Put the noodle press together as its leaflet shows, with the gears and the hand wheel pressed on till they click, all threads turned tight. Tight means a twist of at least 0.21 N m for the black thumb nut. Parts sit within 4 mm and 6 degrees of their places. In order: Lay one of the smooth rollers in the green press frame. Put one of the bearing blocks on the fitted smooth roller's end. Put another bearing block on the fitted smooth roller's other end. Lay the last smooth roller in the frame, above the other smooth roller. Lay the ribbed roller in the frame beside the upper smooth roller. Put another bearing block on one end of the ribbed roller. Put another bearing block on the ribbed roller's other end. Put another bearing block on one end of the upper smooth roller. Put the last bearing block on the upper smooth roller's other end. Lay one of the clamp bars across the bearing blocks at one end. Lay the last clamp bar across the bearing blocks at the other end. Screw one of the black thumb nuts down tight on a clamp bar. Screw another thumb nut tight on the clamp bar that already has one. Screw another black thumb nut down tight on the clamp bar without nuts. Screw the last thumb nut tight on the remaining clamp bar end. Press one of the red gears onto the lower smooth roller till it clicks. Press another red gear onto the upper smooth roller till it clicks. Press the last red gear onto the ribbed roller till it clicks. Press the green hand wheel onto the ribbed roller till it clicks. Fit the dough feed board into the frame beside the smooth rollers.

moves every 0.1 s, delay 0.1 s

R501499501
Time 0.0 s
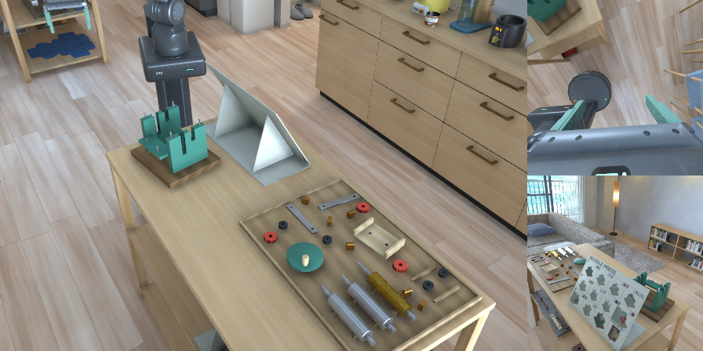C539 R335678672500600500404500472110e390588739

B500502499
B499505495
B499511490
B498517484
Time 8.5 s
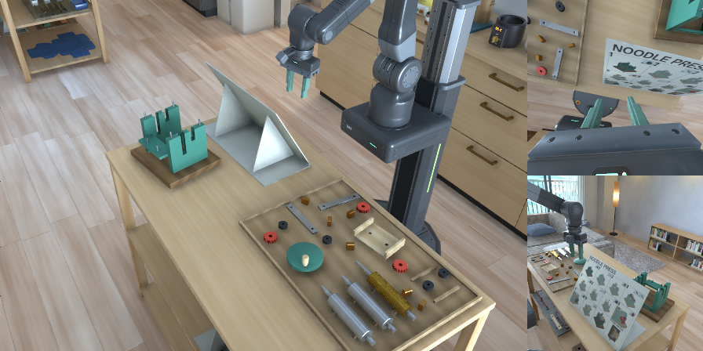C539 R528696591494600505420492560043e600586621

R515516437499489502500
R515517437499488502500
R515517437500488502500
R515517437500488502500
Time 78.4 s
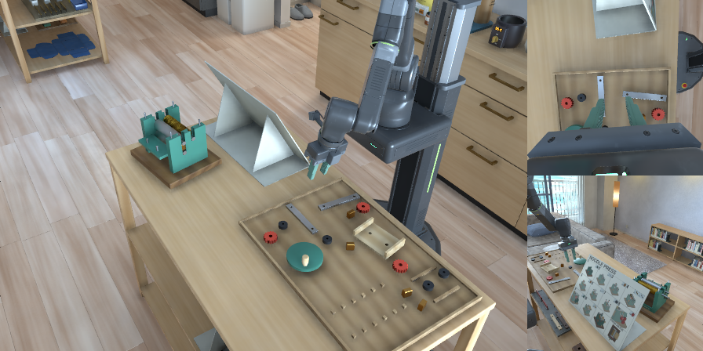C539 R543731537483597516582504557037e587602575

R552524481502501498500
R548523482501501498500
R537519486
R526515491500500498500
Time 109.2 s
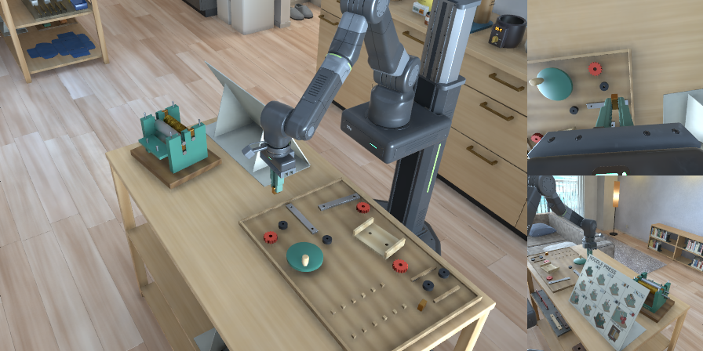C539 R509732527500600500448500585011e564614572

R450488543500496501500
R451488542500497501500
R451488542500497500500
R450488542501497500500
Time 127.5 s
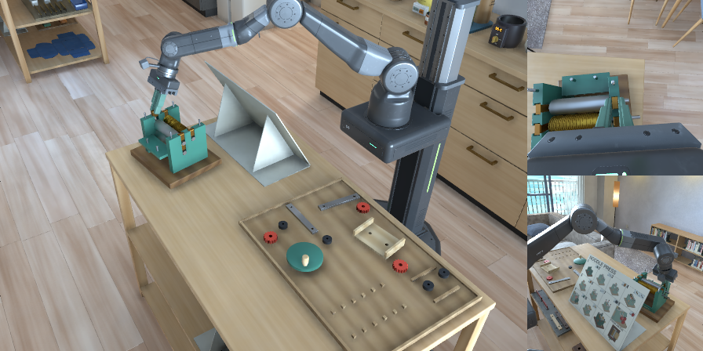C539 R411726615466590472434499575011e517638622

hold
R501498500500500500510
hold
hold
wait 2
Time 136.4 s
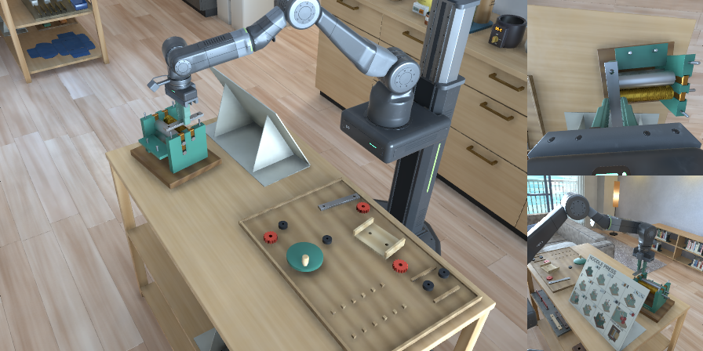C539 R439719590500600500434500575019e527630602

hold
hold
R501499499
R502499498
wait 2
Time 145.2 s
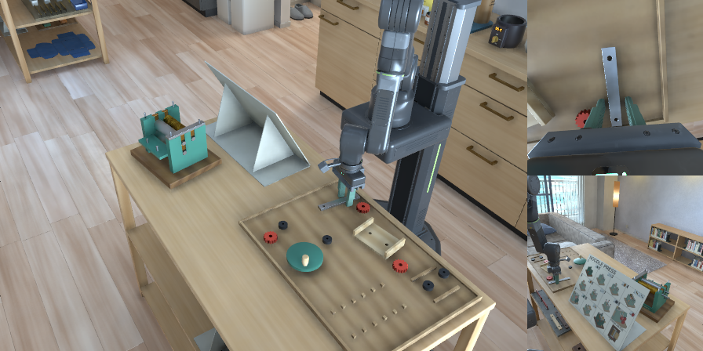C539 R565764548500600500458500591036e586615558

hold
hold
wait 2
R499487501
R495474501
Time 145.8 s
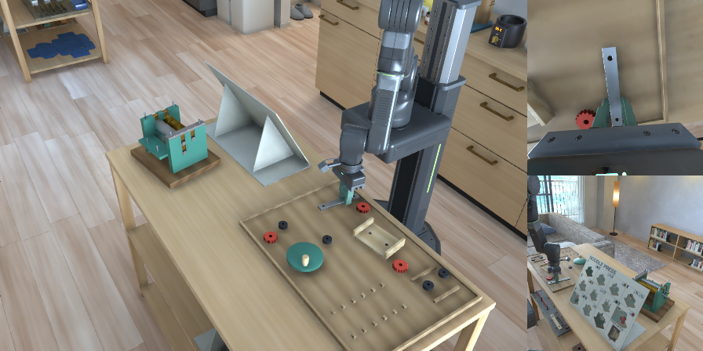C539 R565764548500600500458500591019e586615558

R483463500
R469458499500499500500
R457460498500498500500
R450466498
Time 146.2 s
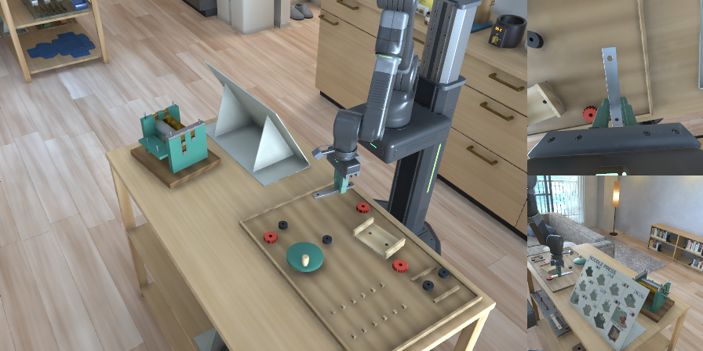C539 R558750548500600500458500591019e585606571

R444471497500499500500
R440474497500498500500
R438476499500498501500
R438477501500498501500
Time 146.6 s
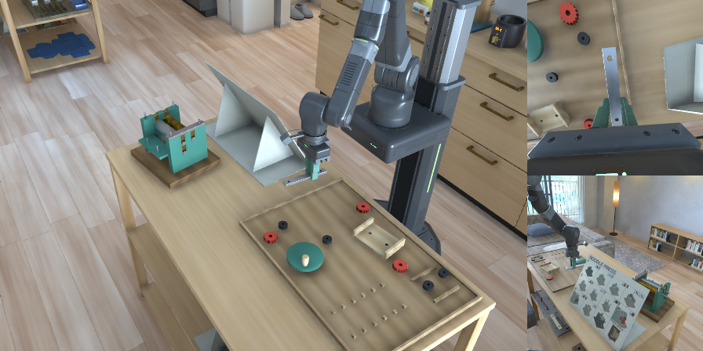C539 R534736546501600500456501590019e576603580

R438478503500498501500
R438478505500498501500
R438479509500497501500
R439479512500497501500
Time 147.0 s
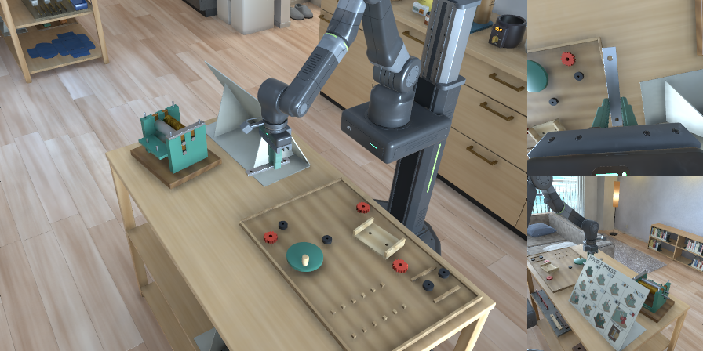C539 R507727547501600500453500588019e565606583

R439481516500497501500
R440482519500497501500
R441484524500497500500
R443485529500497500500
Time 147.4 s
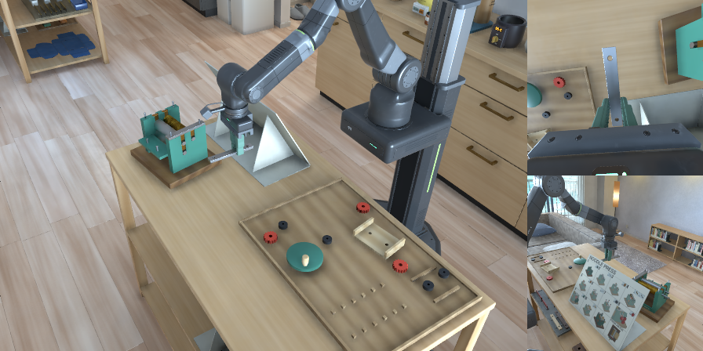C539 R480719553501600500449500586019e552613586

R445487534499497501500
R448489538500497501500
R451492542500496501500
R454494546500496501500
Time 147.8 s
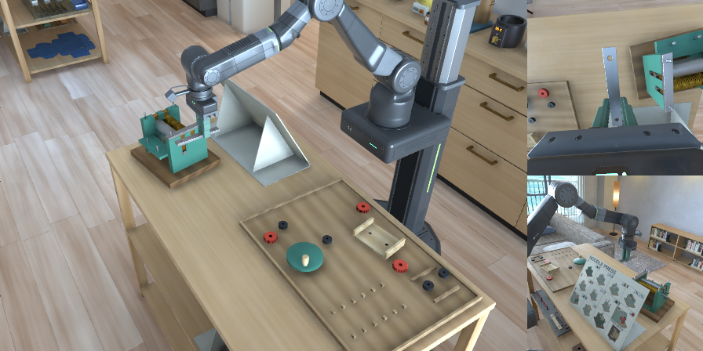C539 R455713567501600500445501583019e538622592

R458496551500496501500
R462498554500496501500
R467500555500496500500
R470502556500497500500
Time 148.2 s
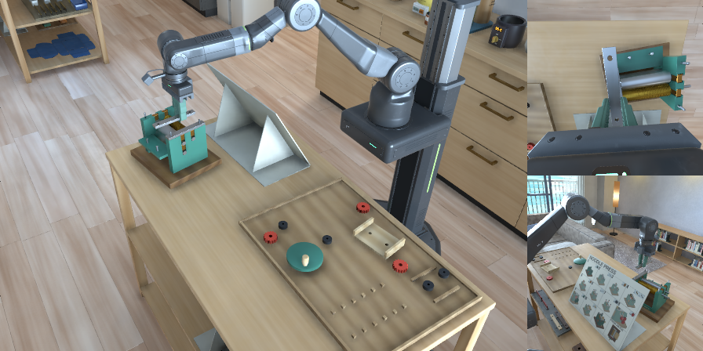C539 R436712589501600500439501579019e525632602

R472504556500497501500
R475506552500496501500
R481507542
R487508530501498500500
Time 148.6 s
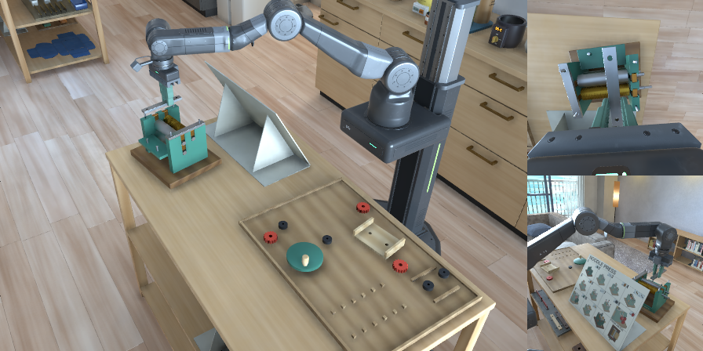C539 R423714613501600499435501576019e515645613

R493508517
R498508507
R501504501500500501500
hold
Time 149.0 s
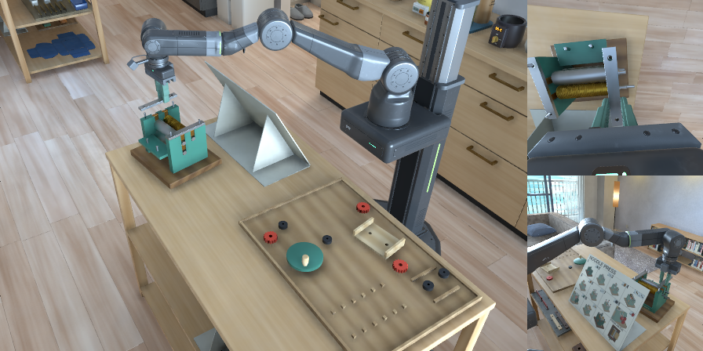C539 R418718622501600500434501575019e510653617

hold
R501499500
hold
hold
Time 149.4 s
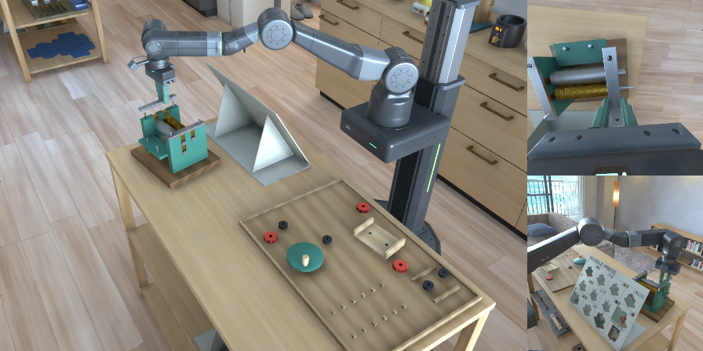C539 R418719622500600500434500575019e511653617

hold
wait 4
R502500499
R503502498
R503504497
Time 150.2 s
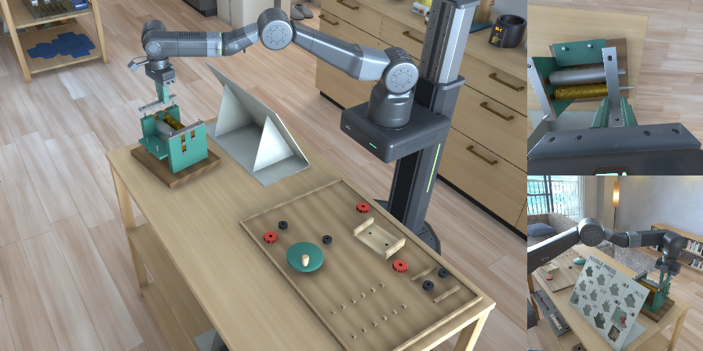C539 R418720622501600500434500575019e511653617

R502504498
R502504499
R502504500
R502504500
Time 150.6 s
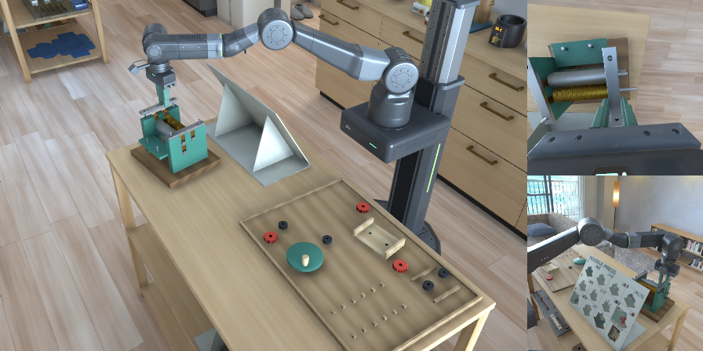C539 R419722621500600500434500575019e511653617

R502504500
R502504500
R502504500
R501504499
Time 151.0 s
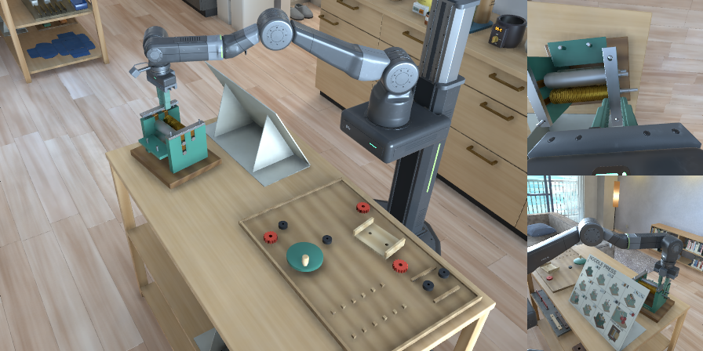C539 R419724622500600500434500575019e511653617

R501504499
R502504500
R502503500
hold
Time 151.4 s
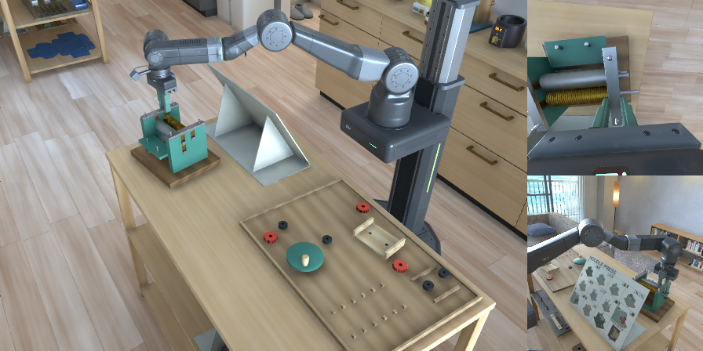C539 R419727622501600500434500575019e510654617

hold
R502499499500500500510
hold
hold
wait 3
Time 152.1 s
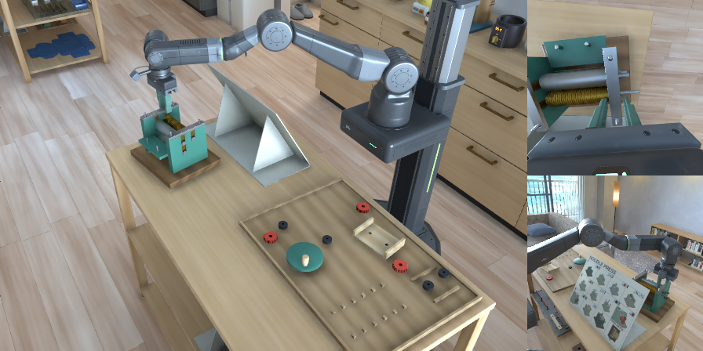C539 R419727621500600500434500575029e510654617

R502498500
hold
hold
hold
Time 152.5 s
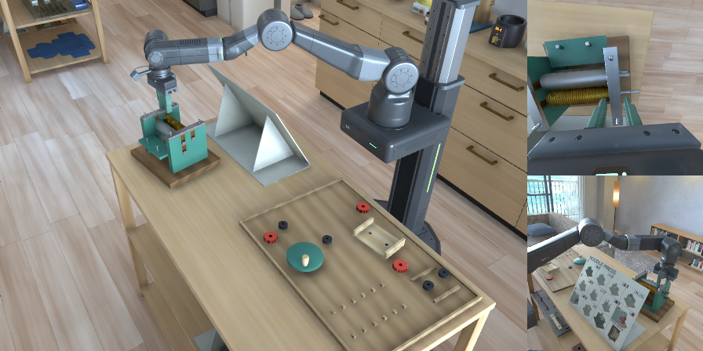C539 R419727621500600500434500575029e510653617

hold
hold
R502499499
R503499499
R503498499
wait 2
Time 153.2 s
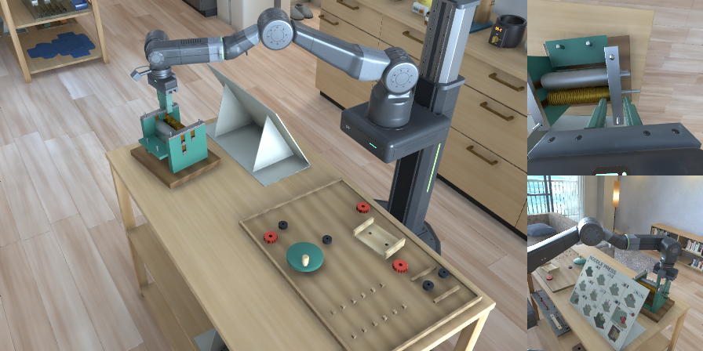C539 R419727621500600500434500575029e511653617

hold
R503487498
R507475495500498500500
R520470484500495500500
R534474473500491500500
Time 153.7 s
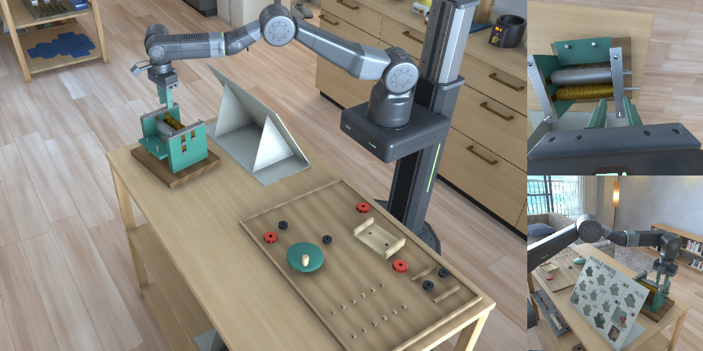C539 R421720620500600500432500573029e512649616

R545483464500488500500
R550494461500487500514
R551501459500487500500
R551503458500487500500
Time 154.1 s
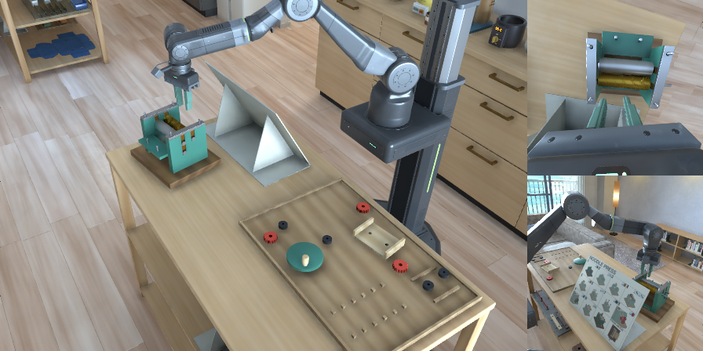C539 R441715604500600500420500560031e526628610

R552505457500487500500
R552505458500487500500
R552505458500488499500
R552506458500488499500
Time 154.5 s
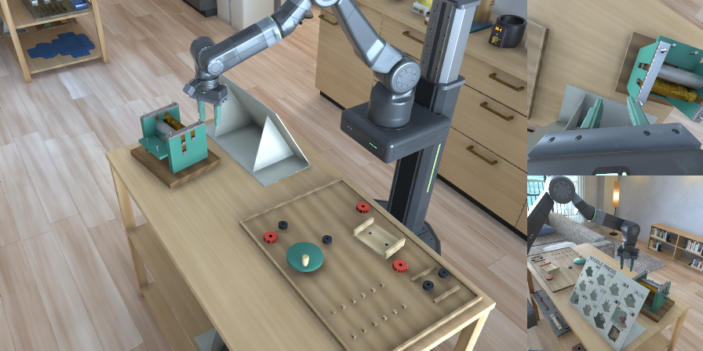C539 R463718586500600500410500543043e541615602

R551507458500489500500
R551507458500489500500
R551507458499489500500
R551507458499490499500
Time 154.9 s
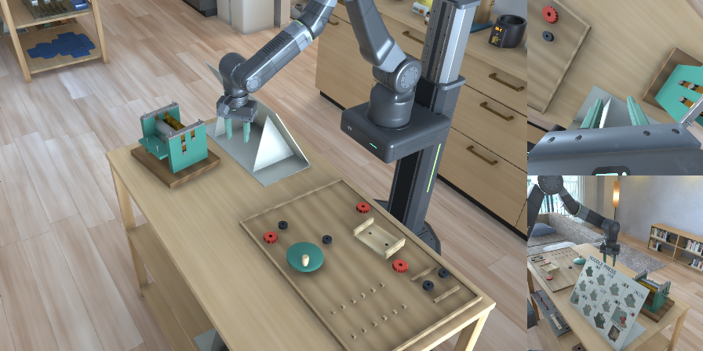C539 R485721567500600501404500527043e554608594

R551508458500490499500
R551508458500490500500
R551508459500490500500
R551508459499491499500
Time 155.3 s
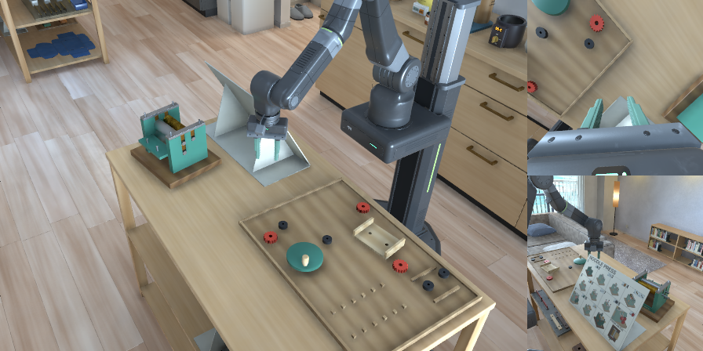C539 R507725549500600501401500512043e565605586

R550509458499491499500
R550509458499491500500
R551509459500491500500
R550509459500491500500
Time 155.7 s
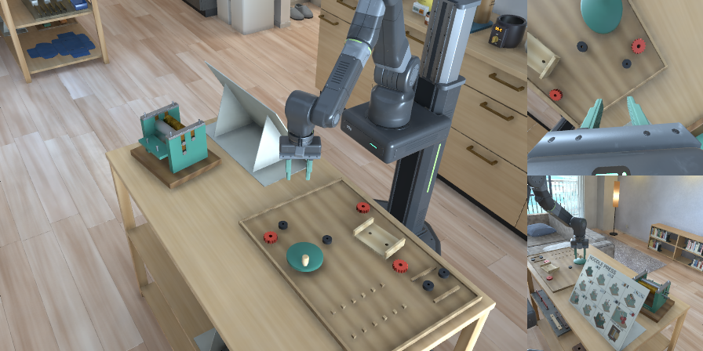C539 R527728532500600500400500500043e576605577

R550510458499491499500
R550510458499492499500
R550509459500492500500
R550509459499492500500
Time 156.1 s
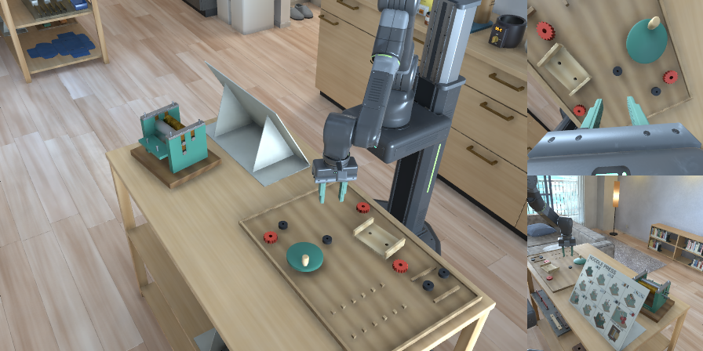C539 R551734512500600501401500485043e586608567

R550510459499492499500
R549510459499492499500
R549510459500492500500
R549510459500492500500
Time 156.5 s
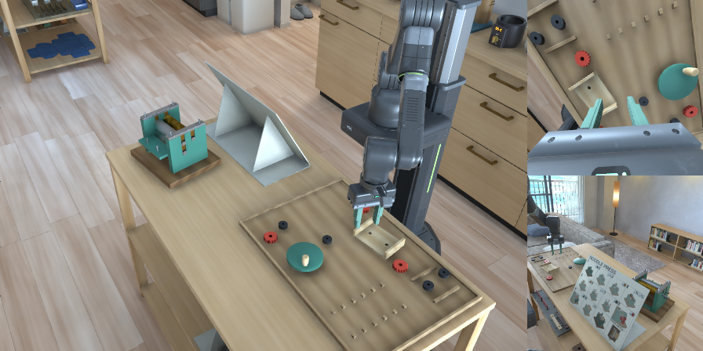C539 R573738493500600501404500473043e598614556

R549510459499493499500
R547509460499493499500
R545510462499493500500
R543510465499493500500
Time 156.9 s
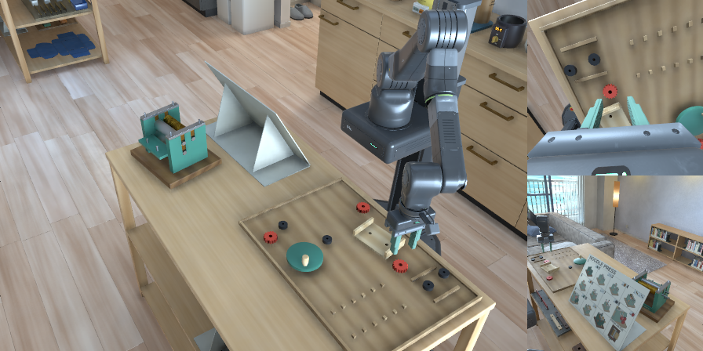C539 R594743475500600501407500463043e609624546

R535509472499494499500
R526508479499496499500
R515508488500498500500
R507507494500499500500
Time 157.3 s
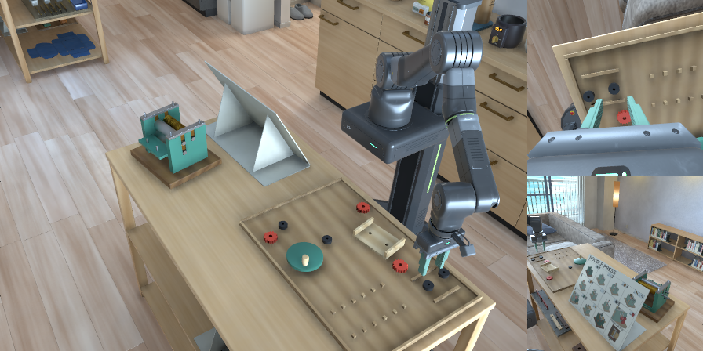C539 R608747464500600500410500456043e618634539

R503504499
hold
hold
hold
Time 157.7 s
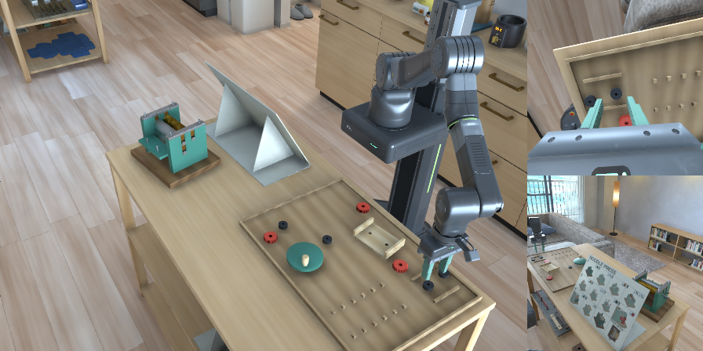C539 R610749463500600500411500455043e619636538

hold
hold
hold
R498499502
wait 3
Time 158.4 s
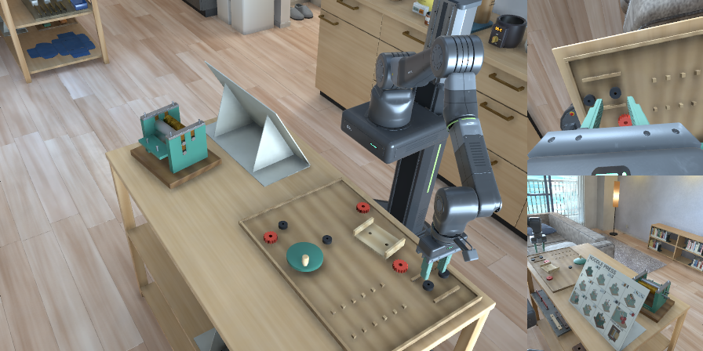C539 R609749463500600500411500455043e618636538

R499510502
R498521502499500500500
R498526502
R499524502
R500518502
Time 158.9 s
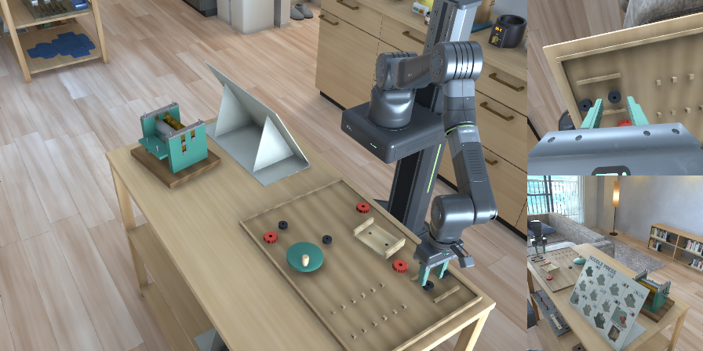C539 R608756463500600500411500455043e618640535

R500512502
R500505501
hold
hold
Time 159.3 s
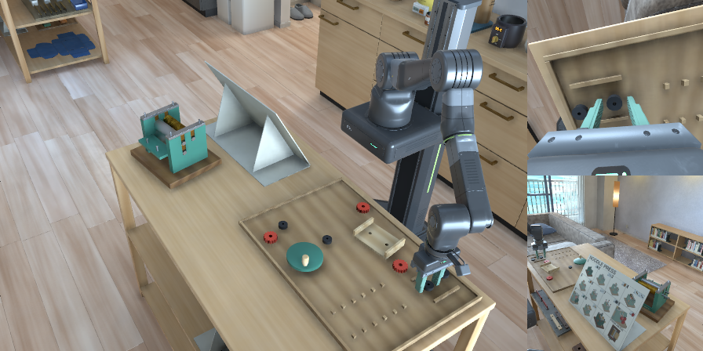C539 R608763463500600500411500455043e618644534

R500499501500501500470
hold
hold
hold
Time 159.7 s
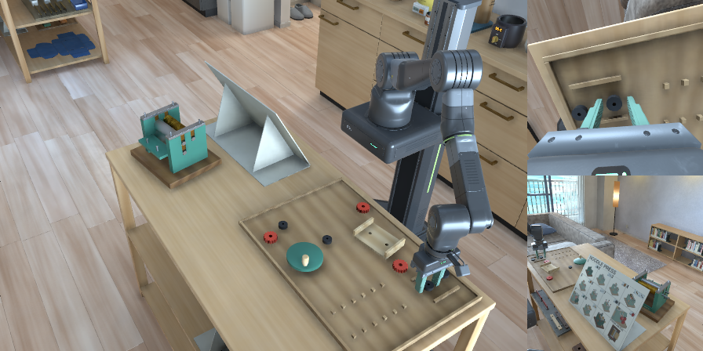C539 R608763463500600500410500456043e618644533

hold
hold
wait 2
R496489504500499500500
R490479508
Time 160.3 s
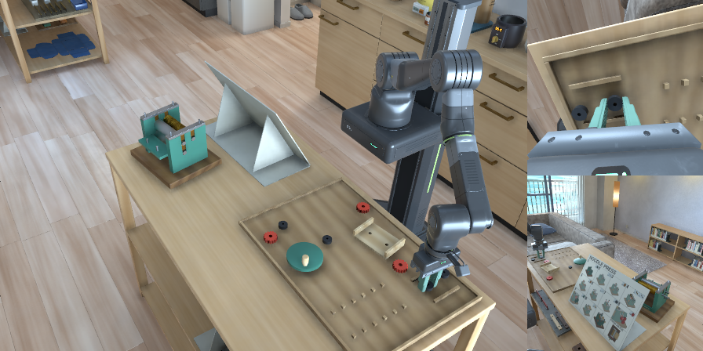C539 R608763463500600500410500456026e618644533

R476475516500498500500
R463478525500498500500
R454480530500497500500
R451482532500497500500
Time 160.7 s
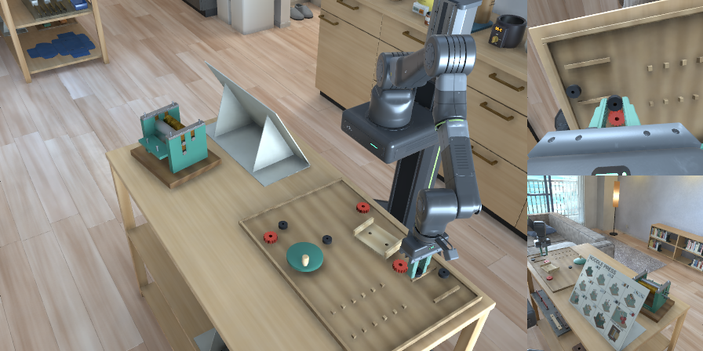C539 R598754470500600500411500454026e613634539

R449484533500496500500
R449486534500496501500
R449486535501496501500
R449485536501495500500
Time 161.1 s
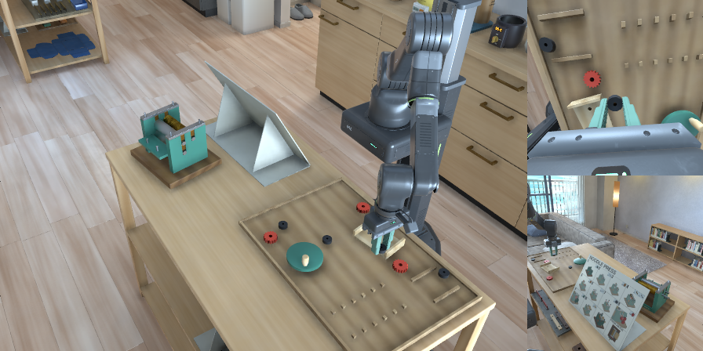C539 R576747483500600499414500449026e600624547

R449486537500495500500
R450486537500495501500
R451486537500494501500
R451486538500493500500
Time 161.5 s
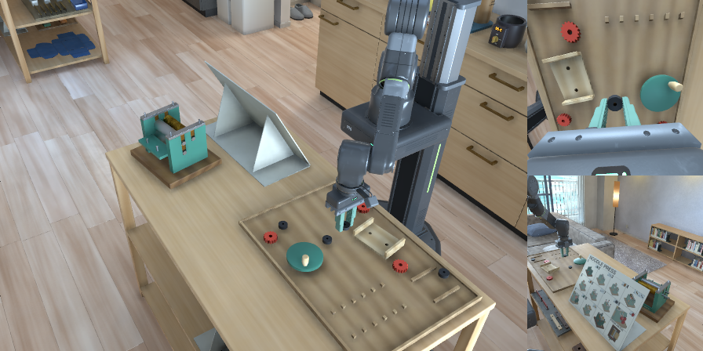C539 R554741499500600499418500442026e588617556

R451487539501493500500
R451487540501493501500
R452487541500492501500
R453487541500491500500
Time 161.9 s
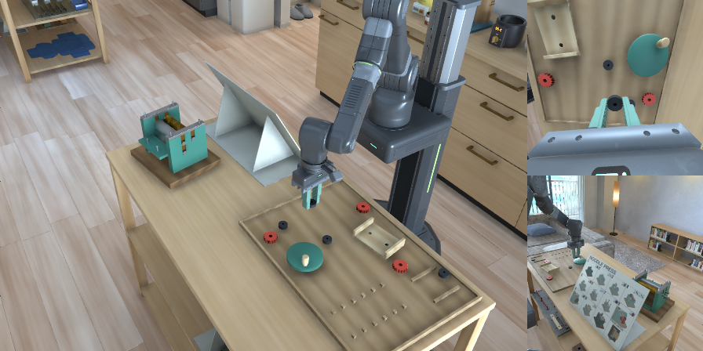C539 R532736515501600500425500434026e576613565

R454487541500491500500
R454487542500491501500
R454487543501490501500
R455488544501490501500
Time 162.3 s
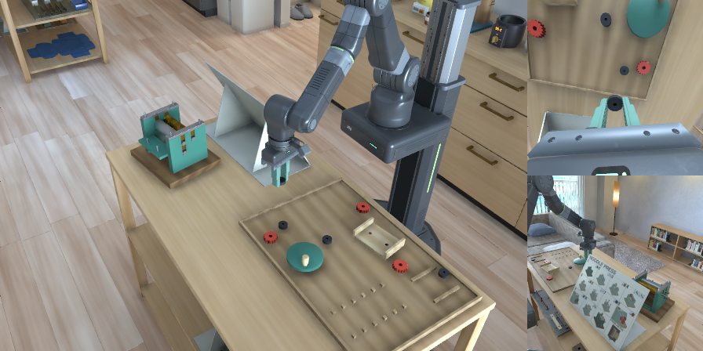C539 R511730533501600499435500424026e566610576

R456489544500489500500
R457488545500488500500
R457488545500488501500
R458489546500488501500
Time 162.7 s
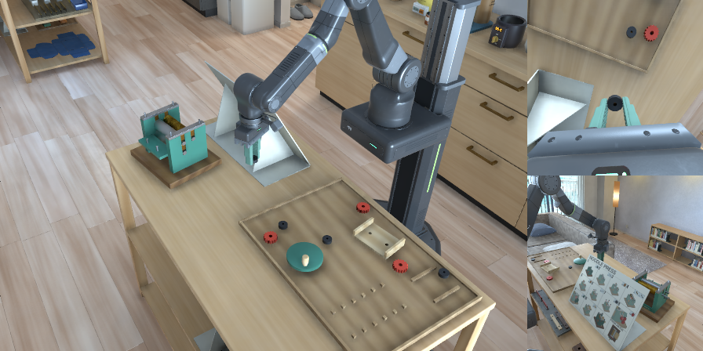C539 R492725552501600499449500414026e557610585

R459489546501487500500
R459489547501486500500
R460490547500486501500
R462490547500486501500
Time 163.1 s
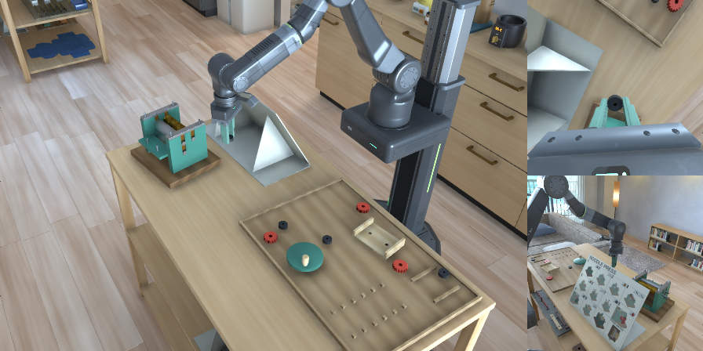C539 R473721572501600500467500406026e547612595

R464491545500486501500
R466493542500487500500
R472495534501490500500
R480498525501493501500
